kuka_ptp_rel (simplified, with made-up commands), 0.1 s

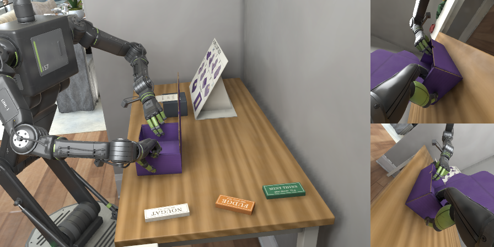R joints 42 23 -30 57 93 -80 -109, 550 -130 45, 27 38 -88, -32 90 29, 31, tips 15 24 124, 23 70 125, 7 70 125, -10 39 69, -22 40 58. L joints 44 48 -77 109 21 -24 10, 477 87 44, 50 -9 -86, -35 89 -29, 18, tips 12 -29 123, 23 -61 123, 6 -63 125, -10 -43 54, -22 -42 50. Torso joints 458. Base. Camera 1048 -1016 701, -34 82 -45, 93 36 -6

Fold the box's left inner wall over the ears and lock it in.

R: PTP_REL {A1 0.41, A2 1.39, A3 0.74, A4 3.56, A5 0.27, A6 -0.90, A7 3.71}
R: GRIP(82.9)
R: SET_thumb({thumb_x 0.0, thumb_y -7.7, thumb_z 0.1})
R: SET_index({index_x 0.0, index_y 7.3, index_z 0.1})
R: SET_middle({middle_x 0.0, middle_y 7.4, middle_z 0.1})
R: SET_little({little_x 0.9, little_y -1.2, little_z 1.1})
L: PTP_REL {A1 2.55, A2 1.43, A3 0.07, A4 3.07, A5 2.76, A6 -2.52, A7 -0.04}
L: GRIP(16.5)
SET_base({forward 0.1, left 0.1, turn_left 0.05})
